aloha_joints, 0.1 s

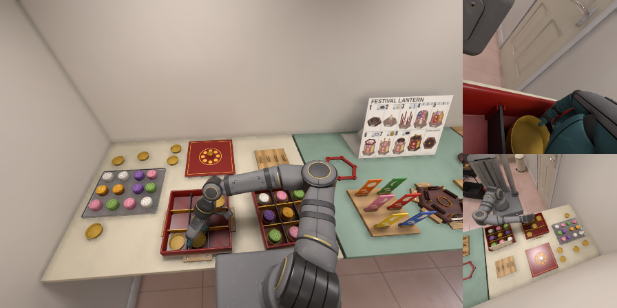R joints 33 84 75 121 -56 51 -65, 254 256 32, -4 3 -100, -70 72 5, 34, tips 13 7 104, 12 71 105, 5 36 57. Torso joints 581. Base. Head -5 48. Camera 19 153 733, 67 -5 -74, -8 -100 0
[0.576, 1.467, 1.311, 2.107, -0.969, 0.895, -1.128, 0.42, 0.013, 0.007, 0.104, 0.012, 0.071, 0.105, 0.005, 0.036, 0.057, 0.581, 0.000, 0.000, 0.000, -0.081, 0.830]

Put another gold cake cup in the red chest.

[0.570, 1.485, 1.281, 2.100, -0.993, 0.878, -1.137, 0.23, 0.013, 0.012, 0.104, 0.013, 0.066, 0.105, 0.005, 0.036, 0.057, 0.583, 0.000, 0.000, 0.000, -0.083, 0.830]
